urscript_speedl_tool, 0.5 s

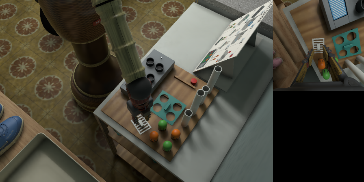R -13 974 388, 0 100 2, 84 -1 54, 34. Camera 1067, -3 88 47, 100 3 0

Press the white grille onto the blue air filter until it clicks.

speedl(in_tool([-0.001, -0.001, 0.008, 0.01, 0.00, 0.01]), a=5)
rq_move(189)
